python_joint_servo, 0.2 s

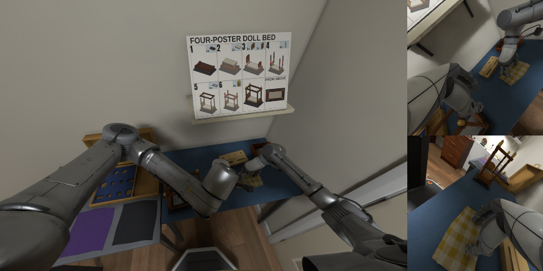R joints 17 39 -24 89 78 -80 -76, 523 -302 21, 0 -1 -100, -10 100 -1, 58, tips 13 14 134, 26 88 136, 7 88 135, -11 43 71. L joints 71 17 -96 129 27 -101 116, 415 -104 232, 0 0 -100, -98 20 0, 32, tips 15 -27 134, 25 -75 135, 7 -75 135, -11 -43 72. Torso joints 863. Base. Head -4 45. Camera 137 -8 784, 70 -5 -71, -7 -100 0
right.servo_j([0.304, 0.682, -0.417, 1.552, 1.355, -1.391, -1.331])
right.gripper.move(0.058)
right.move_thumb(0.013, 0.014, 0.134)
right.move_index(0.026, 0.088, 0.136)
right.move_middle(0.007, 0.088, 0.135)
right.move_ring(-0.011, 0.043, 0.071)
left.servo_j([1.237, 0.302, -1.681, 2.257, 0.475, -1.765, 2.028])
left.gripper.move(0.032)
left.move_thumb(0.015, -0.027, 0.134)
left.move_index(0.025, -0.075, 0.135)
left.move_middle(0.007, -0.075, 0.135)
left.move_ring(-0.011, -0.043, 0.072)
torso.move(0.863)
base.move(0.000, 0.000, 0.000)
head.move(-0.069, 0.785)

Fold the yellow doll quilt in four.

right.servo_j([0.304, 0.679, -0.419, 1.545, 1.354, -1.388, -1.335])
right.move_index(0.026, 0.087, 0.136)
left.move_index(0.025, -0.074, 0.135)
left.move_ring(-0.011, -0.043, 0.071)
base.move(0.000, 0.000, -0.001)
